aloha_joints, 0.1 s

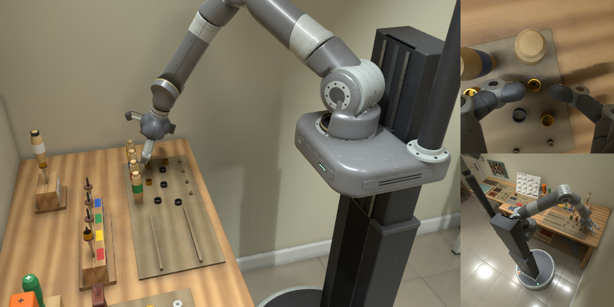R joints 63 57 17 95 -28 13 71, 516 -475 908, 32 -16 -94, -30 -95 6, 27, tips 0 -26 158, 30 122 159, 0 24 160, -30 125 156. Torso joints 917. Base. Camera 631 819 1721, -26 -80 -54, -95 31 1
[1.097, 0.996, 0.305, 1.663, -0.480, 0.233, 1.236, 0.18, 0.000, -0.026, 0.158, 0.030, 0.122, 0.159, 0.000, 0.024, 0.160, -0.030, 0.125, 0.156, 0.917, 0.000, 0.000, 0.000]

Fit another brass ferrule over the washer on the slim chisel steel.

[1.093, 1.002, 0.300, 1.661, -0.479, 0.227, 1.238, 0.18, 0.000, -0.026, 0.158, 0.030, 0.125, 0.156, 0.000, 0.024, 0.160, -0.030, 0.126, 0.156, 0.917, 0.000, 0.000, -0.001]
